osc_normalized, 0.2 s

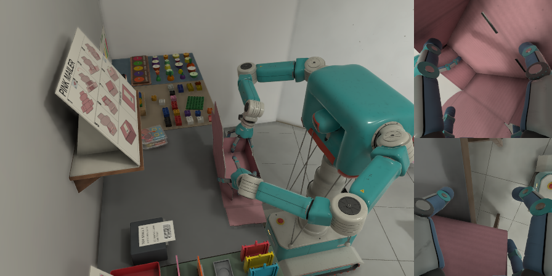R 448 -134 796, 28 -1 -96, -64 74 -19, 100, tips 0 -57 123, 56 0 123, 0 57 123, -38 0 129. L 521 93 847, -6 -79 -62, -2 62 -79, 126, tips 0 67 125, 73 0 123, 0 -73 123, -72 0 123. Base. Camera 809 864 1721, -16 -75 -64, -98 21 0

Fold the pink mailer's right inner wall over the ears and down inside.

[0.001, -0.004, 0.006, 0.000, 0.000, 0.000, -0.58, 0.000, 0.000, 0.000, 0.000, 0.000, 0.000, 0.000, 0.000, 0.000, 0.000, 0.000, 0.000, 0.000, 0.000, 0.000, 0.000, 0.000, 0.000, -1.00, 0.000, 0.000, 0.000, 0.000, 0.000, 0.000, 0.000, 0.000, 0.000, 0.000, 0.000, 0.000, 0.000, 0.000, 0.000]
